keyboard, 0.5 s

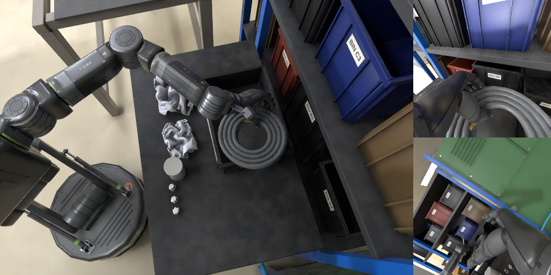R -333 595 -146, 45 -15 88, 89 -3 -46, 96, tips 15 -12 123, 21 106 124, 4 106 125, -13 107 122, -28 104 102. L 150 790 373, 46 85 -24, -60 10 -80, 61, tips 14 -11 125, 20 -86 125, 4 -88 125, -13 -84 121, -27 -82 109. Camera 968, -4 93 36, 100 5 0

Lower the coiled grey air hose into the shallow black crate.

L> a19 f7 w95 q5 x14
